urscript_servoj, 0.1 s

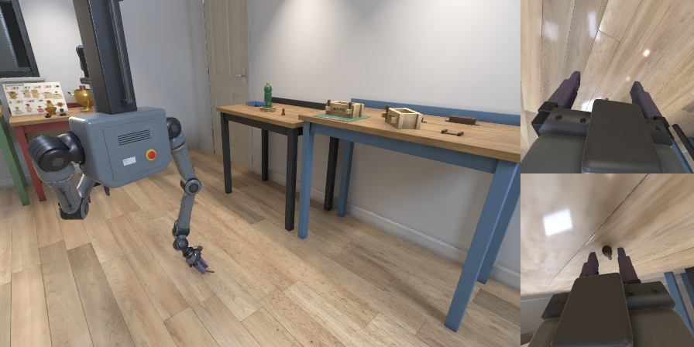R joints -5 20 -66 43 -35 -48 57, -71 -289 25, -51 -30 -81, 51 -86 0, 38. L joints 23 -8 -40 88 23 -112 19, 462 -34 451, 0 0 -100, 0 -100 0, 94. Torso joints 14. Base. Camera -1097 568 1148, 54 -75 -37, -81 -58 -1
servoj([-0.0954, 0.3426, -1.1548, 0.7434, -0.6171, -0.8298, 1.0013]) # right
rq_move(153) # right
servoj([0.3967, -0.1472, -0.7043, 1.5383, 0.3958, -1.9623, 0.3357]) # left
rq_move(0) # left
set_torso([0.014])
set_base([0.000, 0.000, 0.0000])

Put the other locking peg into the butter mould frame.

rq_move(255) # right
set_base([0.000, 0.000, -0.0001])
